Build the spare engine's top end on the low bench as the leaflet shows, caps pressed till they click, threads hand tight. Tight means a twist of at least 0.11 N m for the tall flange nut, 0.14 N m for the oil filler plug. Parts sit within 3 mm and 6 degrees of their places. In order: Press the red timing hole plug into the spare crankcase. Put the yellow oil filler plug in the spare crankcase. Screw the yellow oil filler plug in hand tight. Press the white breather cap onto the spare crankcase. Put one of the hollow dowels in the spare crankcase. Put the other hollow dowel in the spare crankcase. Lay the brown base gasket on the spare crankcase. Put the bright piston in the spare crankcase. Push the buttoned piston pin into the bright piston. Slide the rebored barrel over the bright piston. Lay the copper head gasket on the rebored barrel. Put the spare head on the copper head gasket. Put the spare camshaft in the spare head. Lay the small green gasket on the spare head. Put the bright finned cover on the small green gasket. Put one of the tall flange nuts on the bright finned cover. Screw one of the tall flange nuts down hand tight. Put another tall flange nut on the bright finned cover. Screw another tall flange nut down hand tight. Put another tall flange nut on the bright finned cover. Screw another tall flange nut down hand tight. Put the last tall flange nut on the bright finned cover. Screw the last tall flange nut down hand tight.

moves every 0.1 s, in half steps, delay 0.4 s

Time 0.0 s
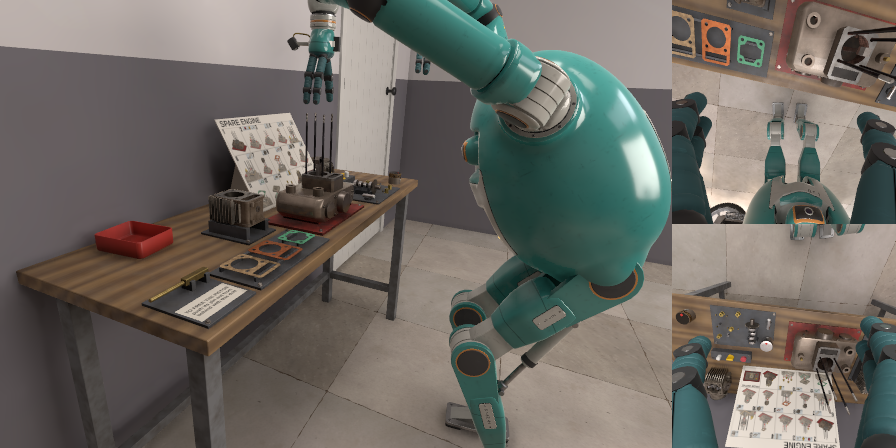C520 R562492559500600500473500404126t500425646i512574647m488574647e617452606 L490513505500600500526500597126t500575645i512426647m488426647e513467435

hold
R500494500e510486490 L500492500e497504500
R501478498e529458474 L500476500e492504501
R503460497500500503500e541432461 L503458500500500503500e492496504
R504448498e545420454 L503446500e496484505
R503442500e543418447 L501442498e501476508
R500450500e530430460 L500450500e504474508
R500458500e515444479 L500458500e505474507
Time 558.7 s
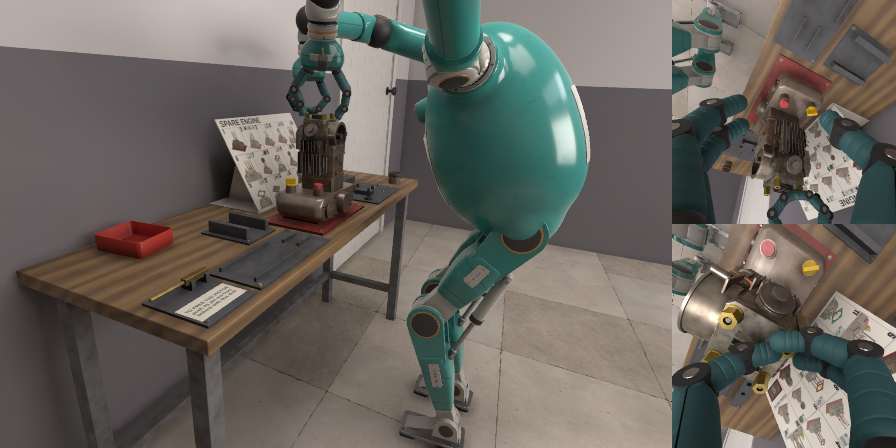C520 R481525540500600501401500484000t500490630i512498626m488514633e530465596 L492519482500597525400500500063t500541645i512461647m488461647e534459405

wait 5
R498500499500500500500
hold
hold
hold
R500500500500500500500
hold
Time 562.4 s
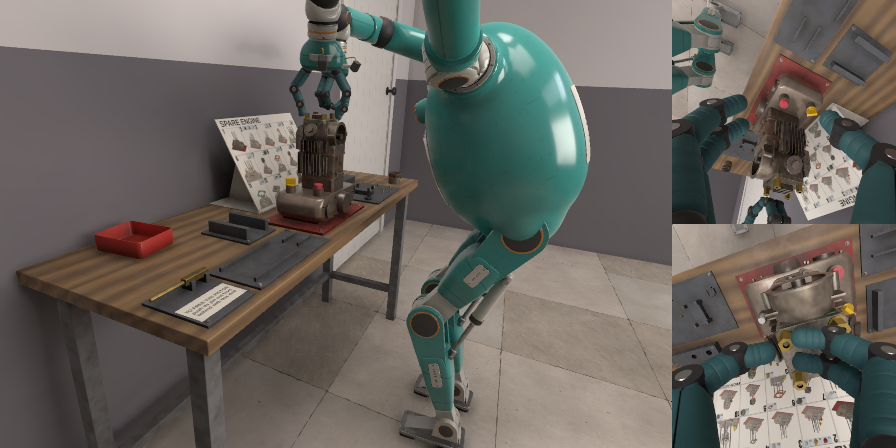C520 R499523546500600501435501424011t500485629i512513630m488514631e535464611 L492519482500597525400500500063t500541645i512461647m488461647e534459405

R500502500
hold
hold
hold
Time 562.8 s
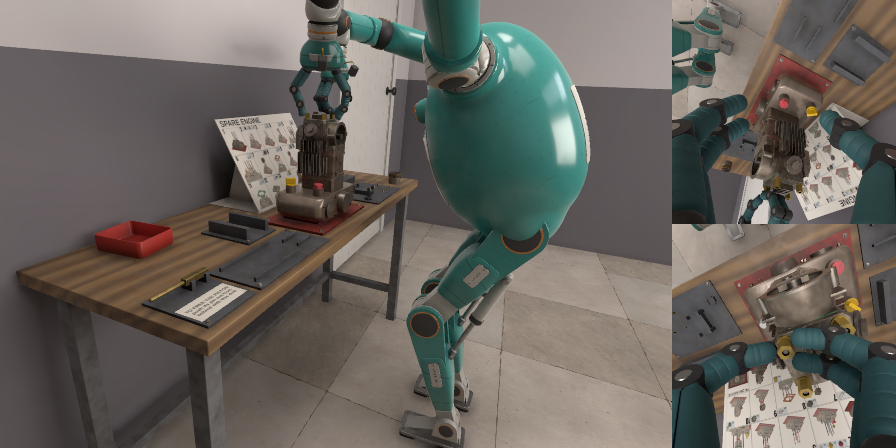C520 R499526546500600501430501429011t500485629i512513630m488514631e535465611 L492519482500597525400500500063t500541645i512461647m488461647e534459405

R500500500500502500500t500505500i500495500m500494499
R500500500500506500500
R500500500500508500500t500505500m500499499
R500500500500508500500t500499500i500495500m500500499
R500500500500510500500t500499499i500495500
R498500499500516500500t500500499i500501500m500498499
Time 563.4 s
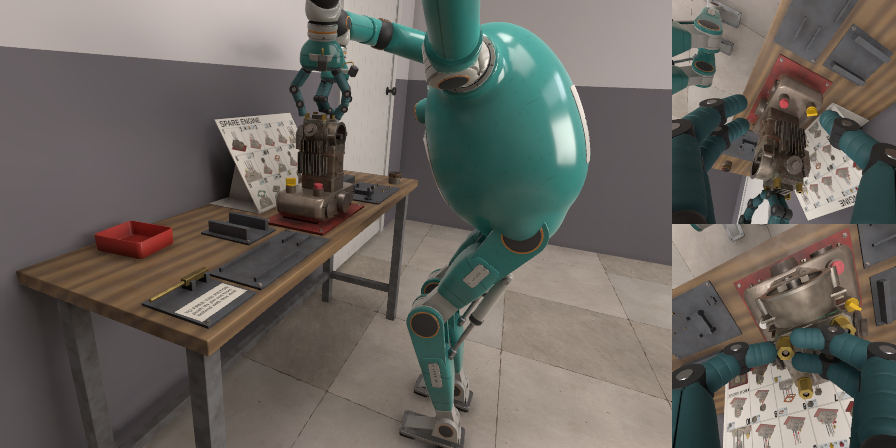C520 R499526546500600501428501430007t500487630i512511630m488513632e535465611 L491519482500597525400500500063t500541645i512461647m488461647e534459405

R498500499500526500500t500507496i500497498m500494497e503488497
R498500499500538500500t500513492i500493494m500489494
R498500499500544500500t500518487i500487491m500484490
R497500497500546500500i500490493
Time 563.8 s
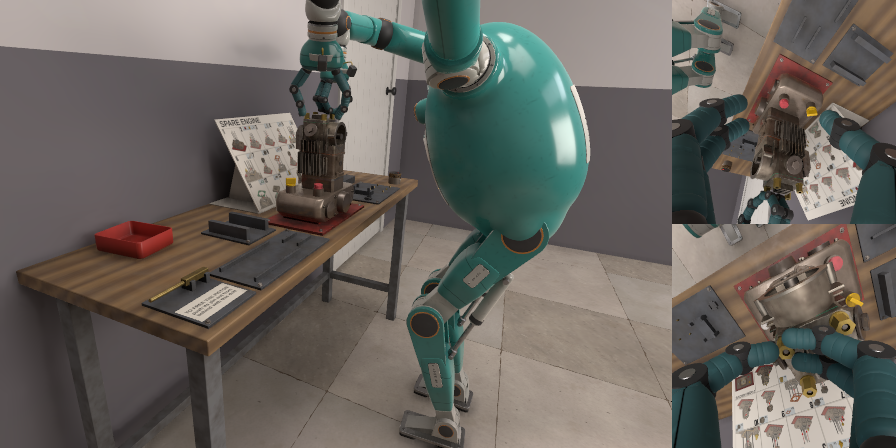C520 R499526546500600501424501435005t500487630i512506630m488513631e535465611 L492519482500597525400500500063t500541645i512461647m488461647e534459405

R497500497500546500500t500518487i500493497m500482490
R497500497500542500500m500481489
R497500497500526500500
Rt500518487i500494497m500480489
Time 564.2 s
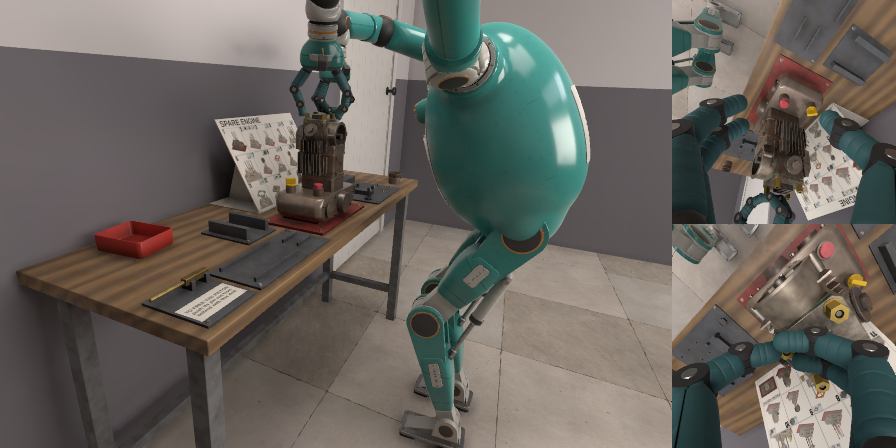C520 R499526546501600501409501459000t500490629i512499625m488514631e535463611 L492519482500597525400500500063t500541645i512461647m488461647e534459405

hold
hold
R497502497500510500500t500519486i500494496m500479488
R497502497500520500500
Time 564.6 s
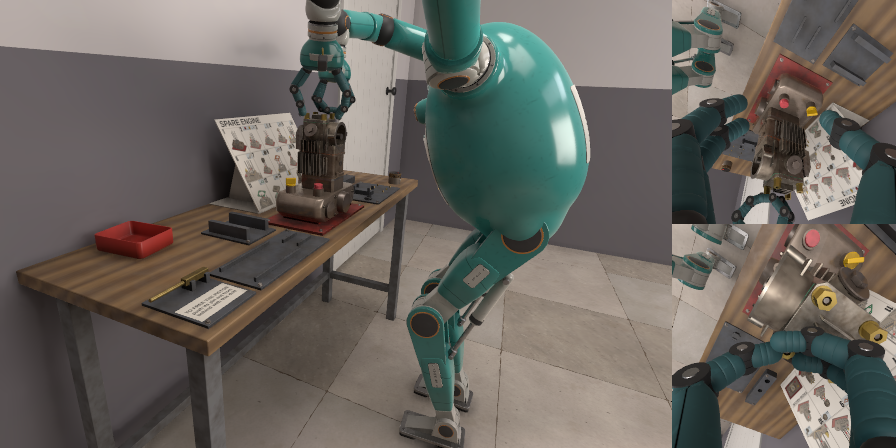C520 R499526546501600501402501482000t500490630i512498626m488514632e535462610 L492519482500597525400500500063t500541645i512461647m488461647e534459405

hold
R497502500500506500500
hold
hold
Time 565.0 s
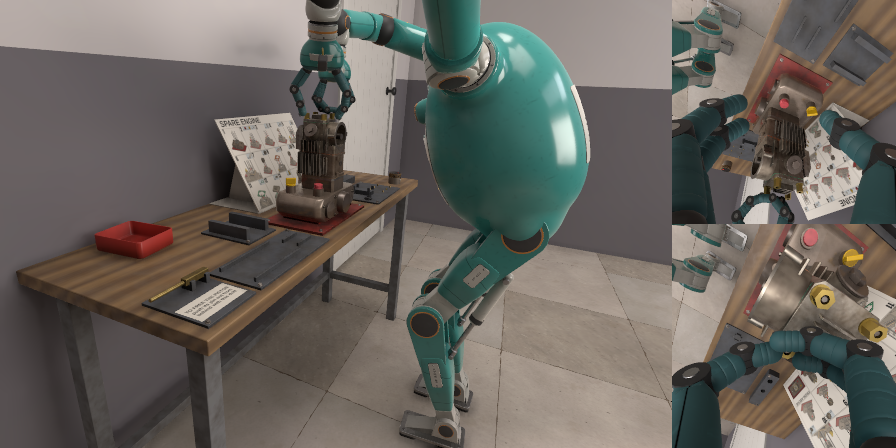C520 R499525546501600501401501487000t500490630i512498626m488514632e535462610 L492519482500597525400500500063t500541645i512461647m488461647e534459405

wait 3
Rm500478486
hold
hold
R497502500500504500500
R496502499500508500500
R496502499500510500500
R496502499500510500500
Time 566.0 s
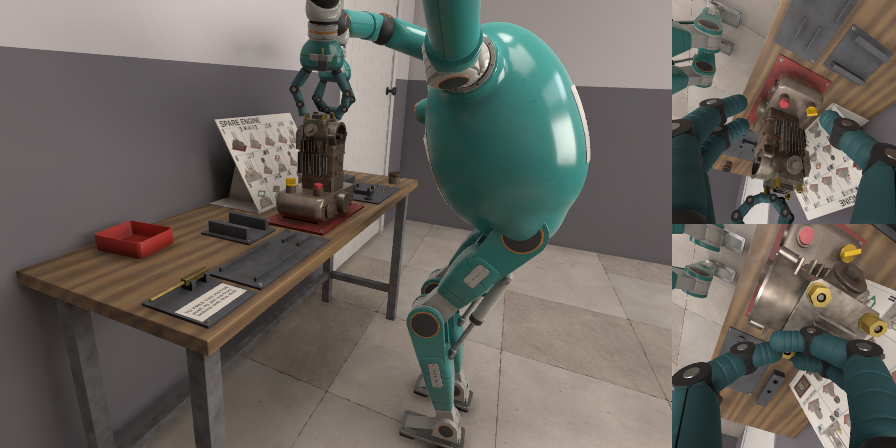C520 R499525546501600501400501491000t500490630i512498626m488514633e535462610 L492519482500597525400500500063t500541645i512461647m488461647e534459405

hold
hold
hold
hold
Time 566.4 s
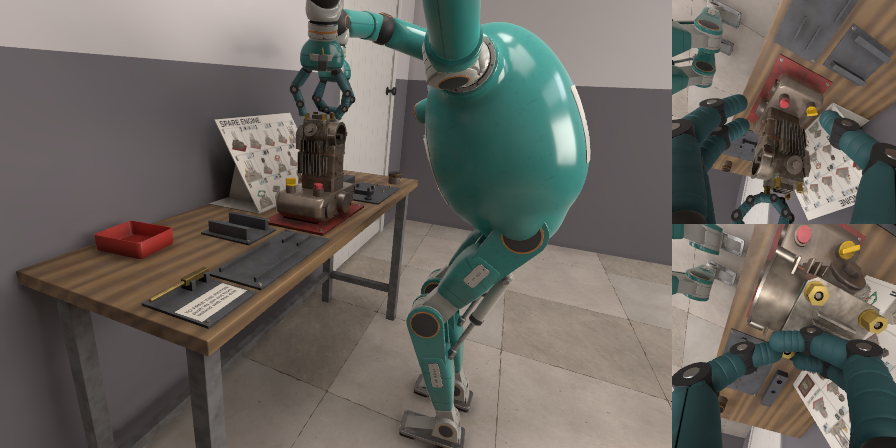C520 R499525546501600501400501497000t500490630i512498626m488514633e535461610 L492519482500597525400500500063t500541645i512461647m488461647e534459405

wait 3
R496504499499506502500
R496504499499510502500
R496502499500510500500
R496502499500508500500
R497504500500506500500
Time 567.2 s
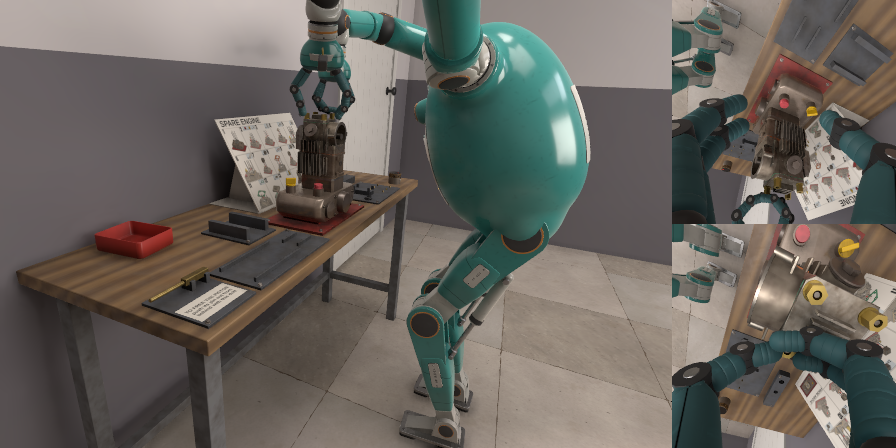C520 R499525546501600501400501498000t500490630i512498626m488514633e535461610 L492519482500597525400500500063t500541645i512461647m488461647e534459405

Re503492500
hold
hold
hold
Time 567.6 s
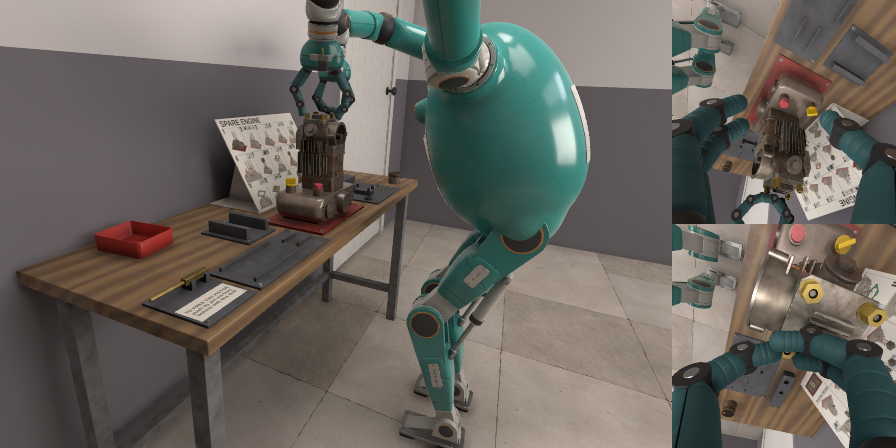C520 R499525546500600501400500505000t500490631i512498626m488515633e535461610 L492519482500597525400500500063t500541645i512461647m488461647e534459405

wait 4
R500500500
hold
hold
hold
R497502500500500500500t500517487m500480488
Rt500508495i500497498m500490495
R497500500500500500500t500499500i500501500m500500501
R497498500t500498500i500502500m500502500
R497492500t500497500i500503500m500504500
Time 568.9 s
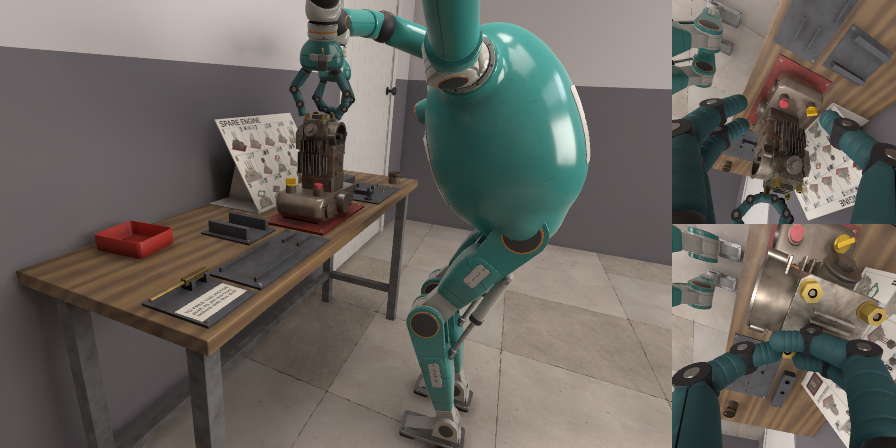C520 R499525546500600501400500504000t500490631i512498627m488515633e536460610 L492519482500597525400500500063t500541645i512461647m488461647e534459405

R499484504500498500500t500495499i500507500m500506499
R510474529502486504500t500489499i500516502m500511498
R519470559504466511500t500488499i500519503m500510498
R523486586511436519500i500518503m500505499
R524514601516410525500m500500499e557506598
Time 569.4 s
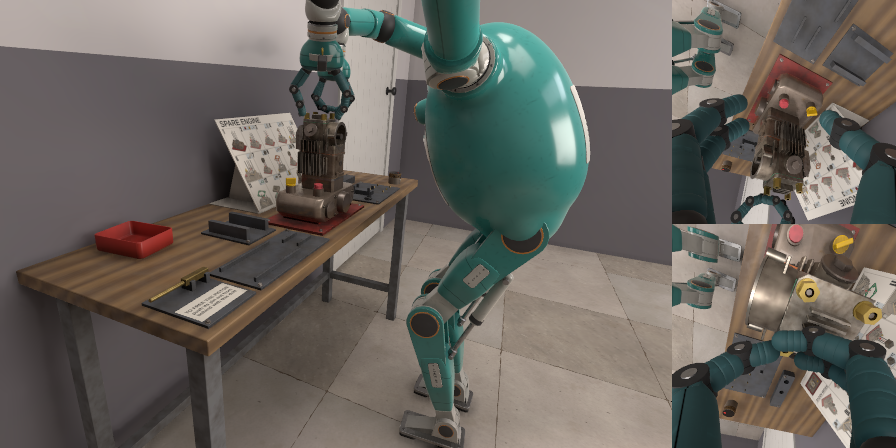C520 R498524546500600501400500504005t500487631i512501627m488517633e536459610 L491519482500597525400500500063t500541645i512461647m488461647e534459405

R519538600523398526500i500506501e561512593
R517552591531398525500
R513570580538398526500
R507582570542402524500
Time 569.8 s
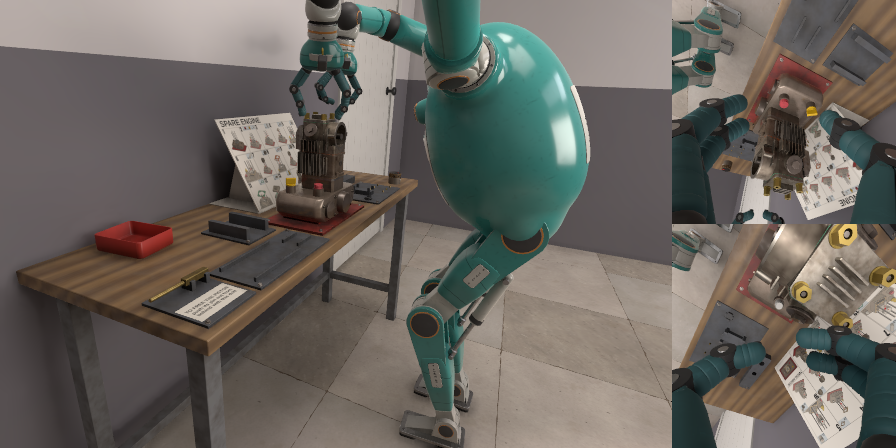C520 R502520560489599504405490469029t500476630i512519630m488526631e542457621 L492519482500597525400500500063t500541645i512461647m488461647e534459405

R506584559543412520500
R505572548539428516500e526530531
R501542527525456510500
R501514508
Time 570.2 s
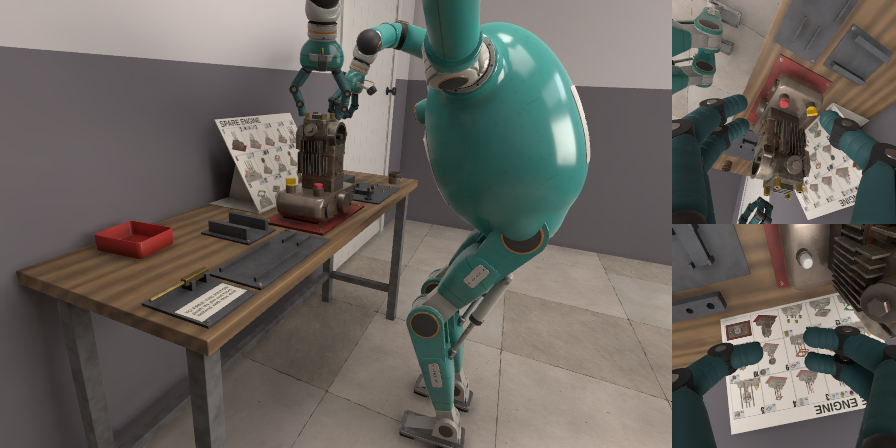C520 R504533579465593509455492411031t500475630i512523630m488524631e554462639 L492519482500597525400500500063t500541645i512461647m488461647e534459405

R500502500
hold
hold
B495504500
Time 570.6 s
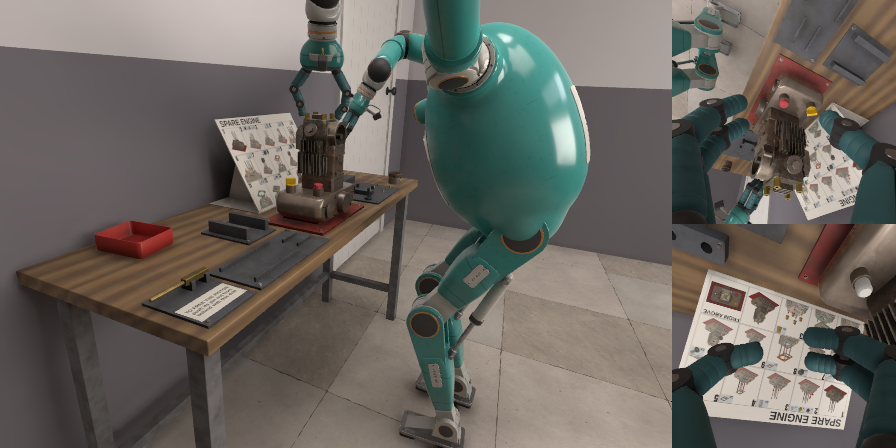C520 R505545587451587511498511401031t500475630i512523630m488524631e560469646 L492519482500597525400500500063t500541645i512461647m488461647e534459405

B486510499
B476517499
B467524499
B460529499
B456532498
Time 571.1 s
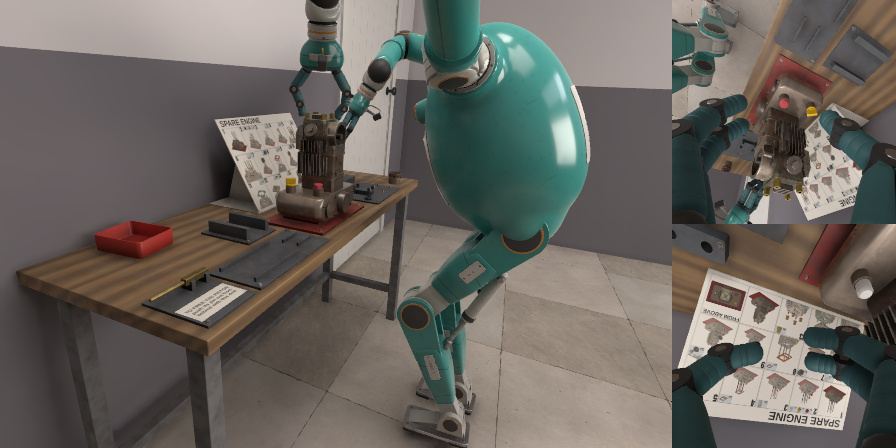C520 R505545586452587511497511401031t500475630i512523630m488524631e561469643 L492519481500597525400500500063t500541645i512461647m488461647e535459403

B453534498
B453534498
B455533498
B459529498
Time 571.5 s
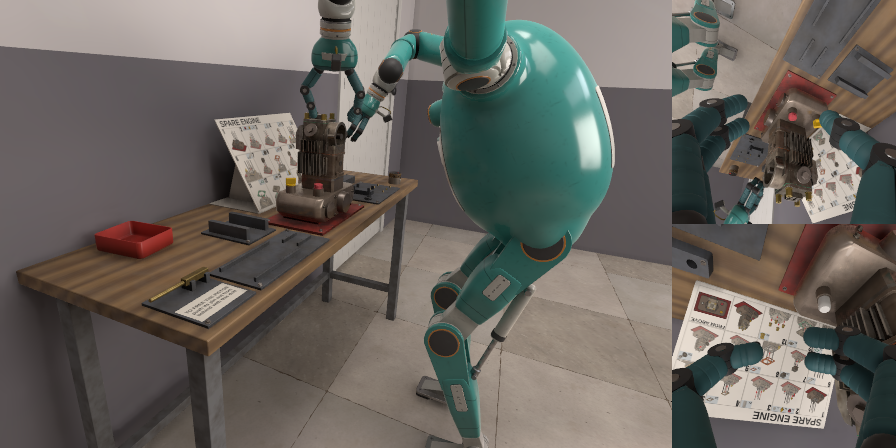C520 R515545570452587511497511401031t500475630i512523630m488524631e571469626 L501519465500597525400500500063t500541645i512461647m488461647e544459386

B465525498
B473519499
B483513499
B492506500
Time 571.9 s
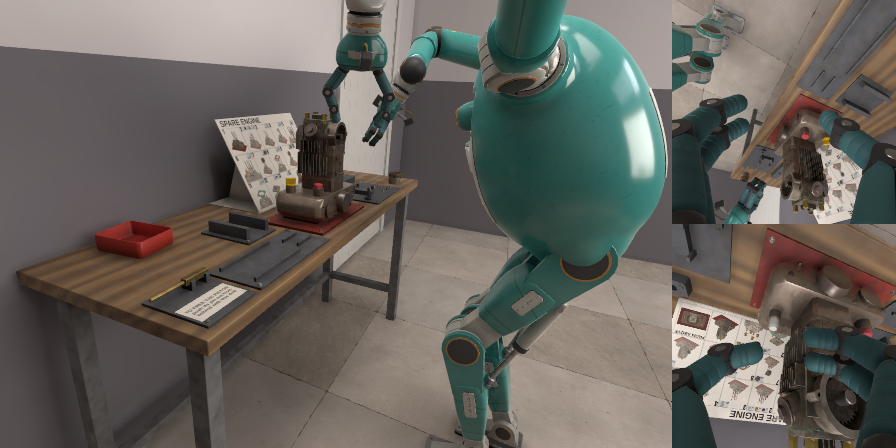C520 R526545551452587512496511401031t500475630i512523630m488524631e581469610 L512519446500597525400500501063t500541645i512461647m488461647e553459369

hold
hold
hold
hold
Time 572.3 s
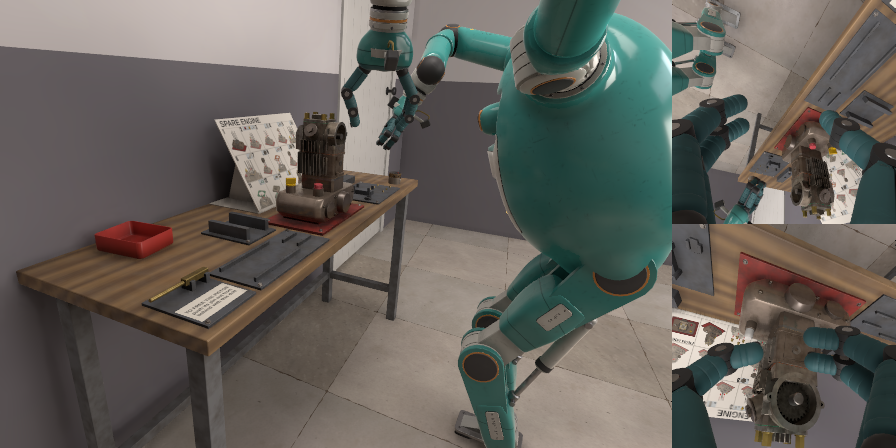C520 R534545538452587512496511401031t500475630i512523630m488524631e589469597 L519519433500597525400500501063t500541645i512461647m488461647e560459357

hold
hold
hold
Rt500500501i500502501m500501501
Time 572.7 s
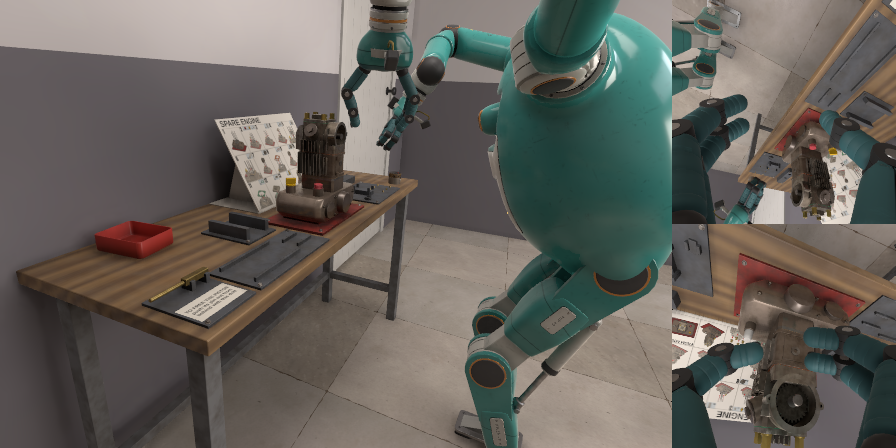C520 R533545539452587512496511401031t500475630i512523630m488524631e589469597 L519519434500597525400500501063t500541645i512461647m488461647e560459356

Rt500491509i500510509m500509509
Rt500474516i500527516m500526516
Rt500461515i500541515m500541515
Rt500464508i500536508m500536508
Rt500475501
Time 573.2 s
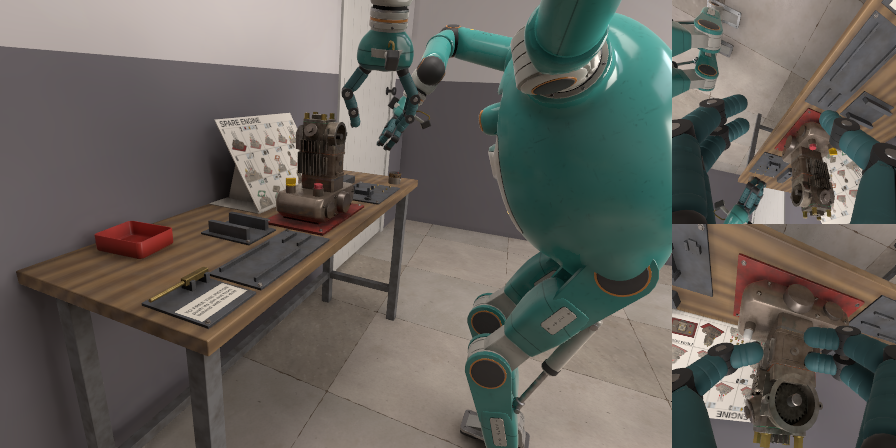C520 R533545538452587512496511401036t500473632i512526633m488526633e589469596 L519519433500597525400500501063t500541645i512461647m488461647e560459356

Rt500486498i500512499m500512499
Rm500506499
hold
R497498497495512506500t500507500i500493500m500493500
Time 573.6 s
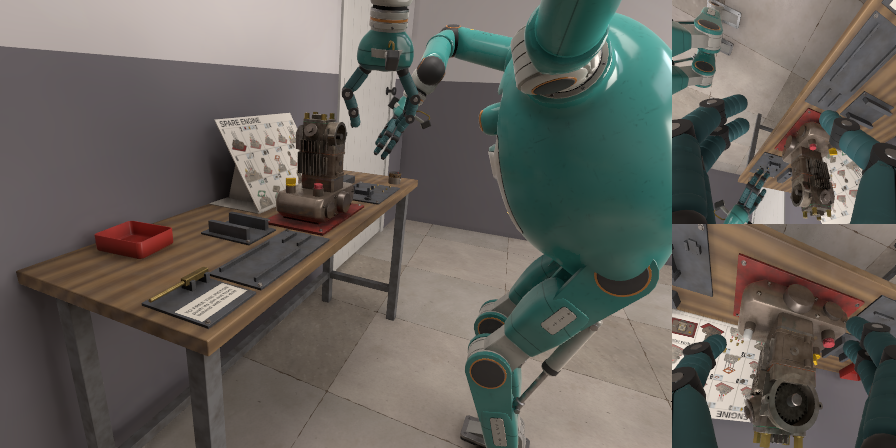C520 R533545538452587512496511401120t500431647i512568648m488568648e589469596 L519519433500597525400500501063t500541645i512461647m488461647e560459356

R489496491483546525500t500512500i500488500m500488500
R483496486469572542500t500512500
R480496484460578550500t500509499i500490499m500490499
R481494485456576552500t500507499i500490499m500490499
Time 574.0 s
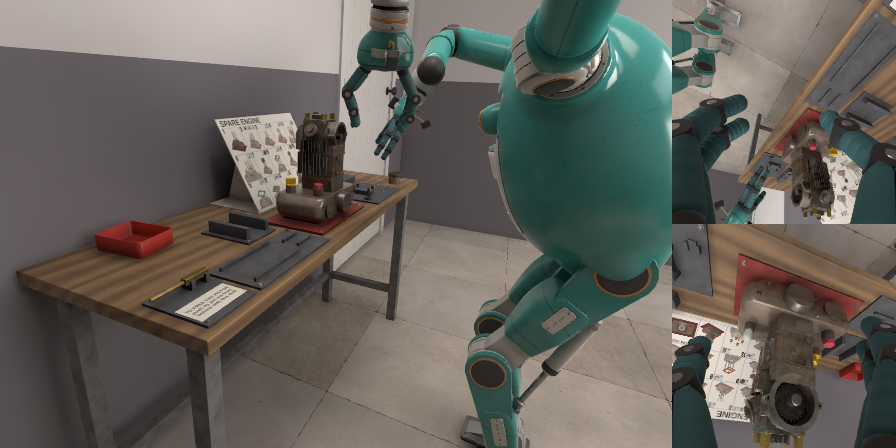C520 R533545538451587512495511401126t500425646i512574647m488574647e589469596 L519519433500597525400500501063t500541645i512461647m488461647e560459356

R481494485450572555500t500505500i500489500m500489500
R480496484446568557500t500506500i500488500m500488500e470582473
R479496485444562560500t500507500i500488500m500488500e477586474
R479496488441556563500t500508500i500488500m500488500e487592474
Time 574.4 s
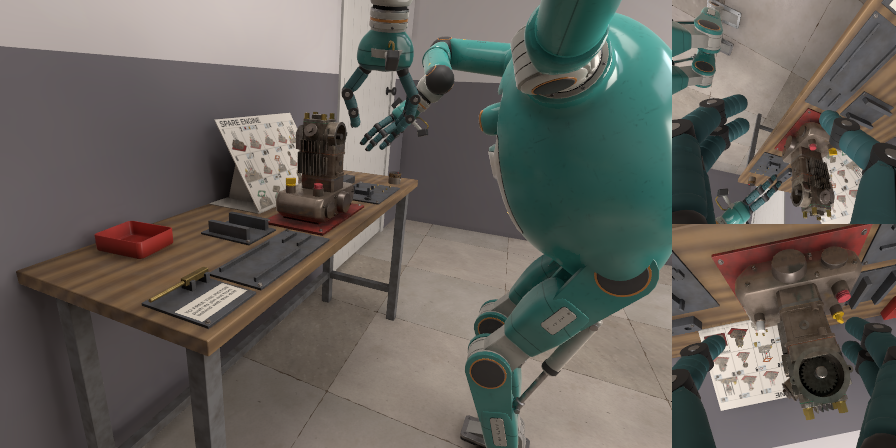C520 R529543536435573521449479416103t500439646i512559647m488559647e583478594 L519519433500597525400500501063t500541645i512461647m488461647e560459356

R479498491437550565500t500508500i500488500m500488500e498594478
R478498492436544567500t500508500i500488500m500488500e506592477
R477498494435538568500t500509500i500488500m500488500e513588477
R474498497432532571500t500509500i500488500m500488500e519582479
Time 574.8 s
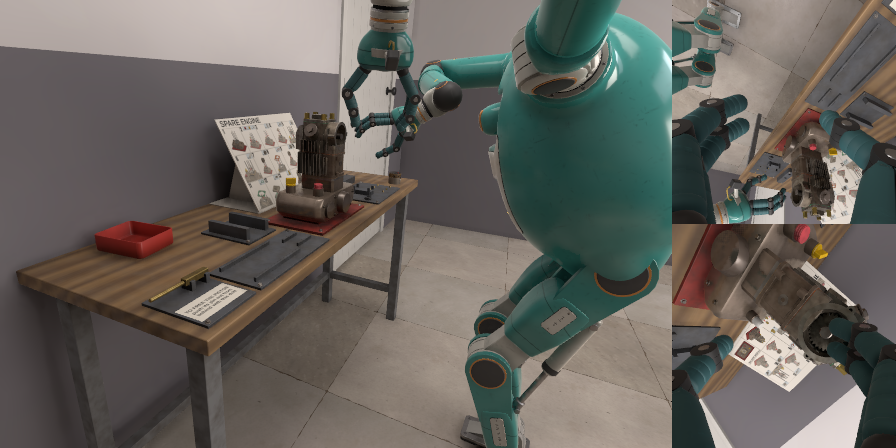C520 R524542532421553530439429464081t500447646i512545647m488545647e577496589 L519519433500597525400500501063t500541645i512461647m488461647e560459356

R476500498431524570500t500510500i500488500m500488500
R474500500429518572500t500512500i500488500m500488500e555610480
R475498503428512573500t500512500i500490500m500489500e567614477
R481500505441506563500t500512500i500495500m500494500e559590475
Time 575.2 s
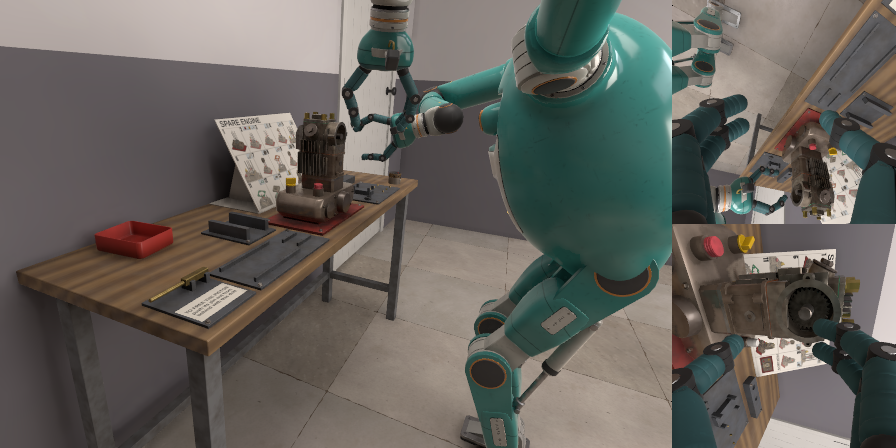C520 R519540531411525538486405528055t500458646i512530647m488530647e579520583 L519519433500597525400500501063t500541645i512461647m488461647e560459356

R487498503468502536500t500512500i500496500m500496500e533544485
Rt500507500
Rt500509497i500490497m500491497
Rt500505500i500499500m500499500
